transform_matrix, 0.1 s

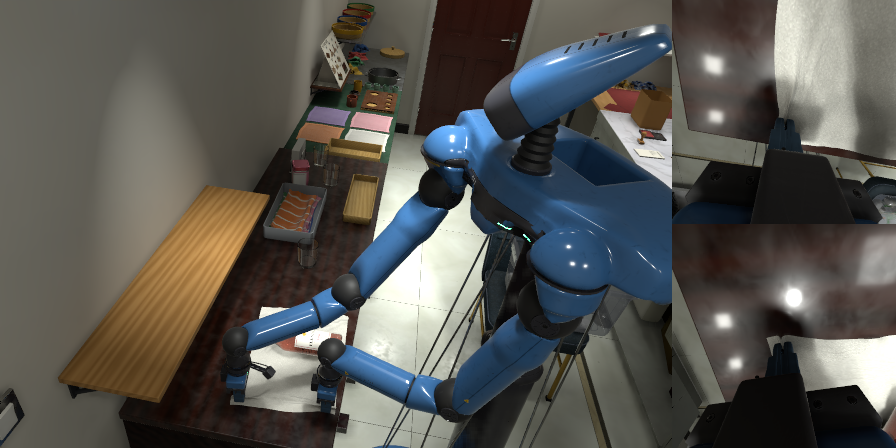R 607 -176 13, 0 0 -100, -33 -95 0, 2. L 380 -83 13, 0 0 -100, -43 -90 0, 2. Base. Camera 706 731 1247, -29 -77 -57, -95 30 7
right matrix: 0.946 -0.325 0.004 0.607 -0.325 -0.946 0.003 -0.176 0.003 -0.005 -1.000 0.013; gripper: 0.002
left matrix: 0.901 -0.433 0.003 0.380 -0.433 -0.901 0.000 -0.083 0.003 -0.001 -1.000 0.013; gripper: 0.002
base: 0.000 0.000 0.000

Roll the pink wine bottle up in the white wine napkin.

right matrix: 0.946 -0.325 0.002 0.607 -0.325 -0.946 0.004 -0.176 0.001 -0.005 -1.000 0.009; gripper: 0.004
left matrix: 0.901 -0.434 0.002 0.381 -0.434 -0.901 0.002 -0.081 0.001 -0.003 -1.000 0.010; gripper: 0.005
